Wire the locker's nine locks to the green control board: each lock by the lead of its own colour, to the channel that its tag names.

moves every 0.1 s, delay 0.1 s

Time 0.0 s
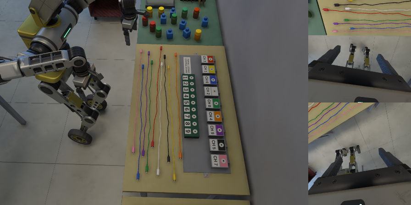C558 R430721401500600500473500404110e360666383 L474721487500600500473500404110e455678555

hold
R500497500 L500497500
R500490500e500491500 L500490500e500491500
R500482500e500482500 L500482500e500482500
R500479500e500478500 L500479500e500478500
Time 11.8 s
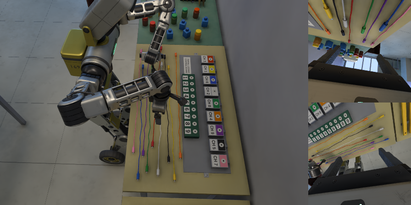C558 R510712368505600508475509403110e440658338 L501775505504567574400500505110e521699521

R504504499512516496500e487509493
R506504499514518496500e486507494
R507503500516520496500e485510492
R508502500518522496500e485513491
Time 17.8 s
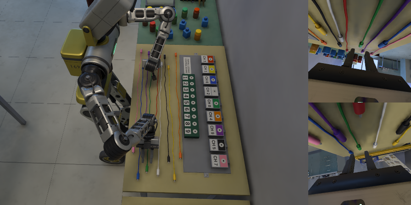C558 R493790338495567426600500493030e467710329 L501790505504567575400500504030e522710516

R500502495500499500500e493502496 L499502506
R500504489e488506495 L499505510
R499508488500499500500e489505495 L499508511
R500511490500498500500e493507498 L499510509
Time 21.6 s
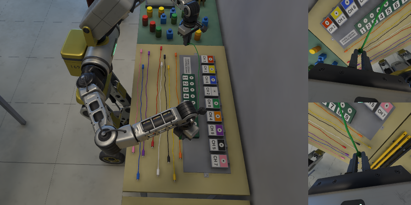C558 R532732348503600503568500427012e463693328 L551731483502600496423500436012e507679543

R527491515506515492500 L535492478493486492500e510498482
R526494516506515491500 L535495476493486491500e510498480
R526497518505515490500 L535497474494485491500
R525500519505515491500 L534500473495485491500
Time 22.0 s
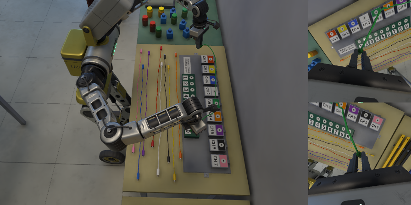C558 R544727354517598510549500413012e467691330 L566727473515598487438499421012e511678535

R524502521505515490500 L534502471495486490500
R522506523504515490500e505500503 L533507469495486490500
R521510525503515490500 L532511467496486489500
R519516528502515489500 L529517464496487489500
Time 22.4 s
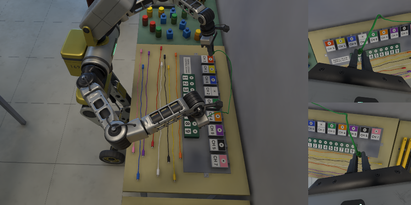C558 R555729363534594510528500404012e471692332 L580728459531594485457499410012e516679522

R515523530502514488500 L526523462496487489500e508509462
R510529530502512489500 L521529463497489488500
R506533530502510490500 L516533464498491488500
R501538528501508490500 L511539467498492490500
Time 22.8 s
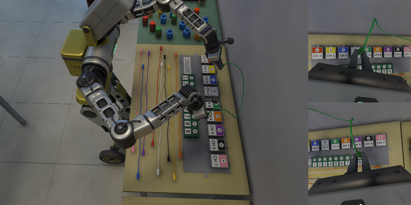C558 R562736374548587504509499400012e475695334 L591736445546588487474499403012e520683506

R497542526501506491500e509516505 L507543470499494491500
R494545522501505492500e509516506 L502547475499496492500
R492546518500503493500 L499549480499498493500e499525477
R492548514500502495500 L498551485500499494500
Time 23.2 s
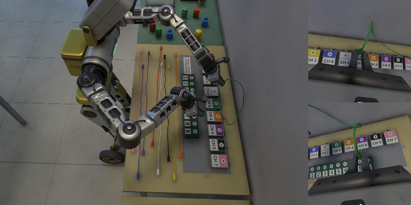C558 R562756387561579498497500400012e479701336 L595756430561579490485499401012e520694492

R493548510500501496500 L497548489500499496500
R495541505 L497541493499500498500e497532491
R497529503500500499500 L499529497e498525497
R499515501500500499500 L499515500500500499500
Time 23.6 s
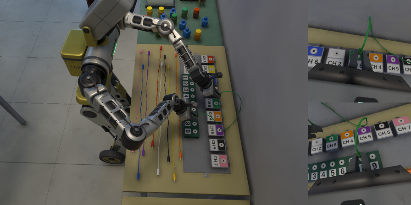C558 R559775392566575497495500400012e482712339 L594775425565575491487500401012e519707485

L499505500
hold
hold
hold
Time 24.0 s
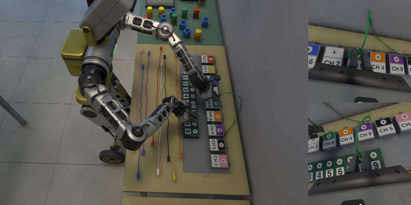C558 R558781392567574497495500400012e482714339 L593780425566574490486499401012e519710484

hold
R500507500 L500507501
R500515500 L500515501
R500516500 L500516500
R500512500 L501511499
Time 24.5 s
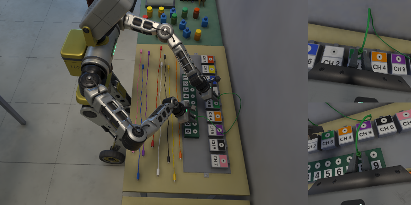C558 R559784392567574497495500400012e482716340 L593784425566575491487499401012e519713483

R500508500 L500509500
R500508501 L500509500
R499510501 L500511500
R499512500 L498514500e497513499
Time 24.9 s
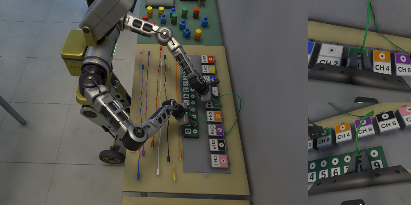C558 R559788392567574497495500400012e482719341 L594788425566574491487499401012e518716482

R498516500 L498516500
R498518500 L498518500
R498516500 L498515500
R498513500 L498514500
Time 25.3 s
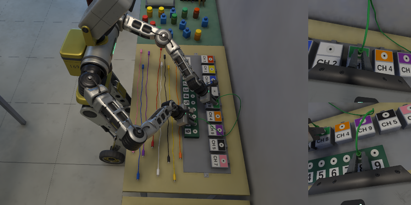C558 R559790392569572496495500400012e482721341 L593790425568572491487500401012e517720481

R499507500 L499506500
R499501500 L500498500
R499500500 L500497500
L500496500
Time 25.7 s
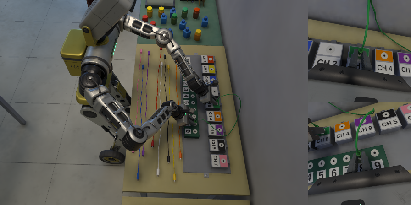C558 R559790392568574497495500400012e482720341 L593790425567574491487499401012e517719482

hold
hold
L500499500
hold
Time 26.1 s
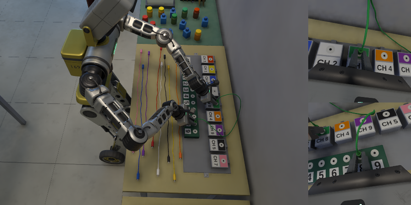C558 R559790392567574497495500400012e482720341 L593790425566575491487499401012e517719482

hold
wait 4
R499500500
R499500500500500501511 L500500500500500500511
hold
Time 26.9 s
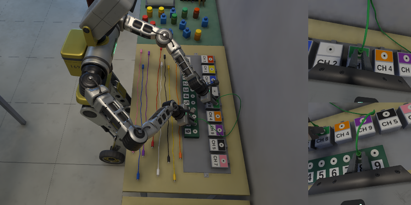C558 R559790392567574497495500400013e482720341 L593790425566575491487499401015e517719482

R500499500
hold
R500497500 L498498500
R495488499 L494487501
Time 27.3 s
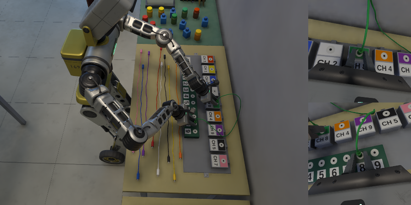C558 R558790392566575497495500400023e482720341 L593790425566575491487499401023e517719482

R490478497499499501500 L490476504501501501500
R484471494495495505500 L481469508505505505500
R480468489491491509500 L474467512510508509500
R476469484489489511500 L468469517512510510500
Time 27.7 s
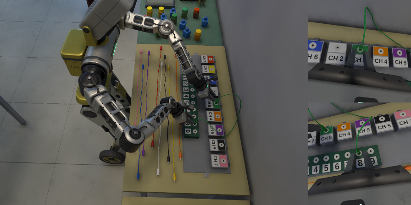C558 R553779390563578496501495400023e480715337 L587779428562578491482504402023e520711489

R473473480489489512500e483472486 L463474521512511511500e502463526
R470478477489489512500 L459478524512510511500
R469481475489489512507 L456481527512510511507
R468485473489489512500 L454485528512510511500
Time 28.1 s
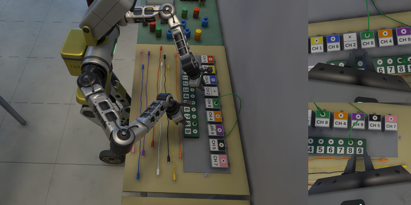C558 R541768382549587493519481404023e472703331 L571768437549587498465517408023e522695501

R467488471489489511500 L453488530512510511500
R467491470489490511500 L452491531512510511500e494480522
R467494470489490511500 L452494531512510511500e493482520
R468497469489489512500 L452498532512510511500e494488518
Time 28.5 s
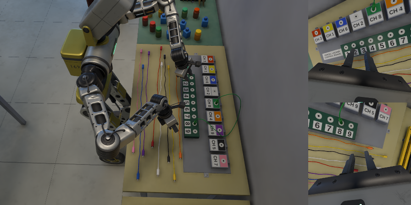C558 R526763370536592485538471412030e460699326 L551762451536593507448526419030e520686512

R468500468489489512500 L451501532512510511500e494490517
R469503468489490511500 L452503532512510511500e495492514
R471505468489490511500 L452505531512510511500e496495511
R475507468489489512500 L454508530512510511500e498499508
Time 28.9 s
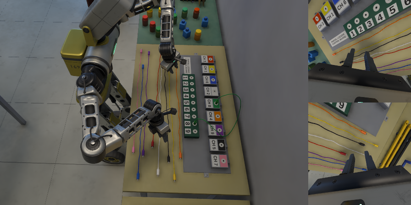C558 R512763356522594476557467425030e447700322 L530763465525595519432531433030e518681520

R477509469489489512500 L456511530512510511500e499501504
R478512470489489511500 L458513528512510512500
R478514471489489511500 L461514526512510511500
R479515473489490511500 L467515521512510511500
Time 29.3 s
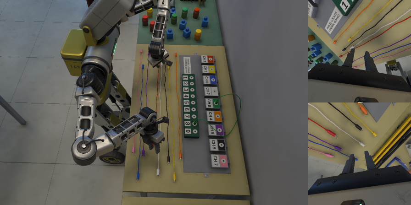C558 R501768343511592464575468442030e439703321 L511767478514593533418530450030e517681522

R480516476489490511500 L472516517512510511500
R481517480489489511500 L475517515512510510500
R481518482489489511500 L476518515512510510500
R481518486489489511500 L476519515511510510500
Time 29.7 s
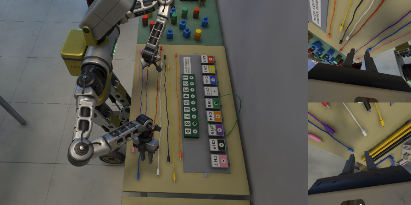C558 R493774334503588452587473457030e434705321 L501774486507588547409525467030e520687517

R482519490489489511500 L476519516511510510500
R483519494489489511500 L478519516512510511500e505521478
R484518495489489511500 L481519515512510511500
R489518496489489511500e518508502 L486518510511510510500
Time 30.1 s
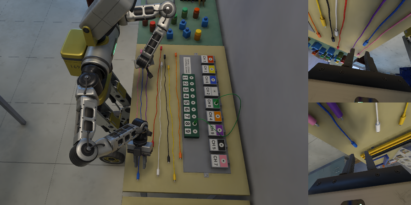C558 R484783329498577437597486479030e437707321 L489783494502578563402513488030e522696507

R493517498490490511500 L492516505510509509500
R497513499492492509500 L497513502509507508500
R500508499494495506500 L499509501506505506500
L500504501503503503500
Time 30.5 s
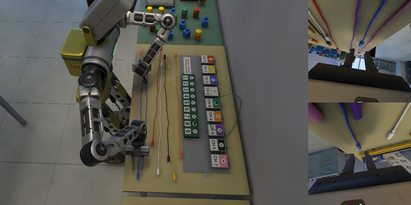C558 R481789328496568426600499494030e446710322 L486790496502568574400501501030e522706498

R500501501500499501500
hold
R500500500
R500500498500500499491 L500500501500500499491
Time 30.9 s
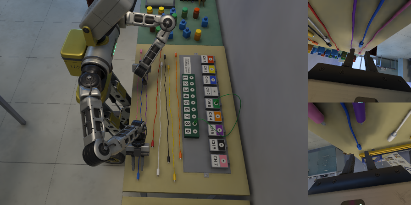C558 R481790328496567426600501495030e448711323 L486790496502566575400500503030e522708497

R500502493 L499502505
R500505489 L499505509500500500500
R500509489500499500500e493504499 L499509510e500510512
R500511491e494507500 L500511509e500515515
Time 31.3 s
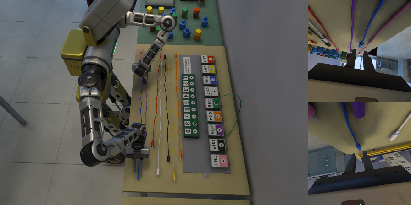C558 R481792325497567426600500496021e446711322 L486792499502566575400500503021e522708498

R500512494 L500512506e499515510
R500511496 L500512503
R500510498 L500510502e499509503
R500507500 L499507501e499509505
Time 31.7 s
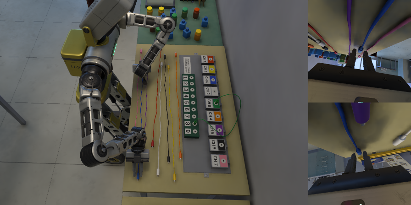C558 R481796323497567425600500496021e446713323 L486796501502566575400500503021e522714502

R500504501 L500504500e499506503
Le500502502
R500500500
hold
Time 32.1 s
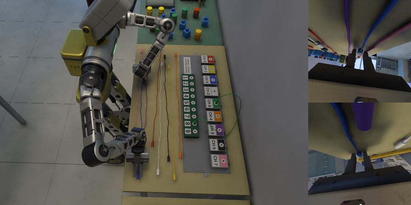C558 R481798323497567426600500496021e447714323 L486798501502566575400500503021e521717503

R500499500500500500479 L500502500499500500479
hold
hold
hold
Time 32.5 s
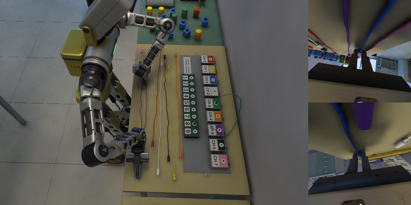C558 R481798323497567426600500496013e447714323 L486798501502566575400499503013e521717504

hold
hold
R501489502503501500500 L501490498496499499500
R502477503507502500500 L503478497492499499500
R504466505510503500500 L509466494490497500500
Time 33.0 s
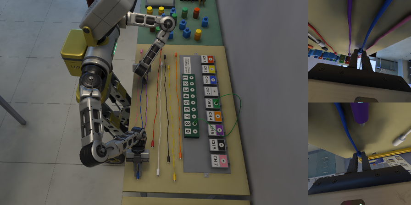C558 R481795323497569428600500495013e445713322 L486795501502569572400500502013e522715505

R506459507512504500500 L516459489488495500500
R509457509513505499500 L523457486487494499500
R512459510513507499500 L528459487488494499500
R515459511513509499500 L530459492487492499500
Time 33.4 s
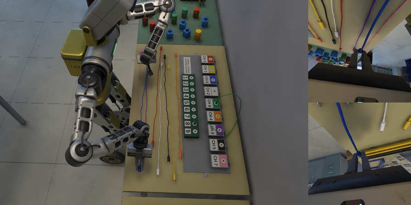C558 R485777327494581442599500489013e433707321 L494777496498581558400501495013e521698519

R519459513513510498500 L528458497486490499500
R522459515514511497500 L523459503486489498500
R524461517514512497500 L519461506487488497500e470480543
R526464518513513497500 L520463505487488496500
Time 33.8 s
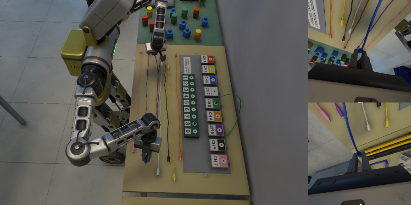C558 R494759332490592462596499473013e434705321 L505759495492592539402500480013e512685539

R528467519512513496500 L523466502488487496500
R529470520512514495500 L529470500489487496500
R529472520511514495500 L536472498489486495500
R530475521510514495500e524487506 L539475496490486494500
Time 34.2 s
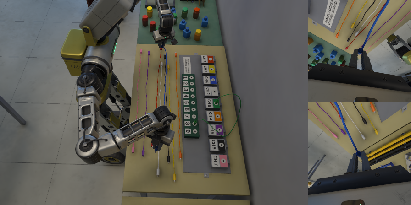C558 R506745341490598482589500454013e444701322 L517745495492598519408500461013e501681552

R531477522510515494500 L540477496490486494500
R532479523510515493500 L541480495491485494500e499495499
R532482524509515493500 L541482495491485493500e501494496
R532484524508515492500 L541484494492485492500
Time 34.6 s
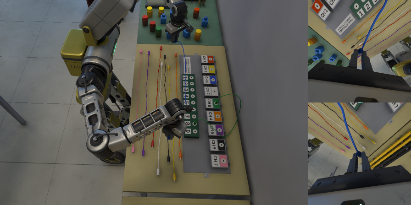C558 R518736349496600496578500437013e455696325 L532736493496600505418499443013e500680554

R532486525507515492500 L542485494492485492500
R531488527507516492500 L542488493493485492500
R531491529507516492500 L542491493493485492500
R531493530506515491500 L541493492494485491500e509497488
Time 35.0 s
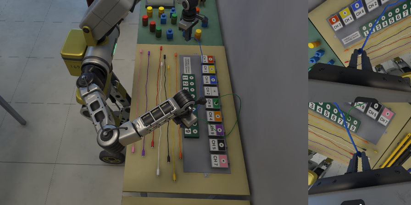C558 R532729360508599506561500421013e464693328 L551729490508599493433500426013e502679551

R531495531505515491500 L541495491494485491500e509497487
R530498532505516490500 L541498490495485490500e510499485
R529502534505516490500 L540502489495485490500e511501484
R527505536504515490500 L539506488496485490500
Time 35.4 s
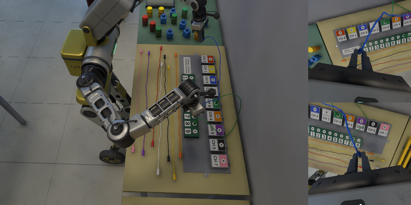C558 R548727375526596510537500407013e473692333 L571727485525596487454500411013e506678544

R525509538504515490500 L537510487496485489500
R523515540503515489500 L535515485497485488500
R520521541503514488500e520503517 L532521484497486488500
R515527540502513488500e520506518 L528528483498487489500
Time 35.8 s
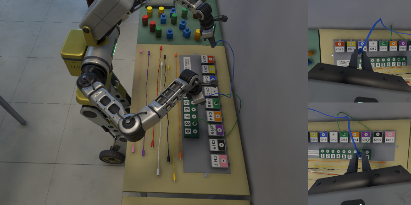C558 R558731389541591507518500402013e482693339 L585731480540591489473500404013e512680536

R510533538501512489500e520510519 L522534483498489489500
R504539534501509490500 L515540485499491489500
R499542529501507490500 L509545487499493490500
R495546523501505491500 L504548488499496491500e508518487
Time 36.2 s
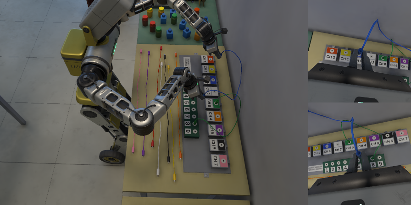C558 R563748407557582499500499400013e491697347 L596748472557582495491500400013e517685528

R493549517501503493500 L500549490500498493500
R492550511500502495500e505526508 L498551494500498495500
R492549507500501496500e503526508 L498551496500499496500
R495541504500500497500e501523506 L498542498500500497500
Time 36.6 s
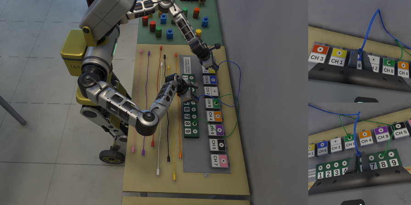C558 R561769414565576497495500400013e495709352 L596770468565576497495500400013e520695522

R497530500 L498530499
R499515500 L499515500
R499505500
R500500500
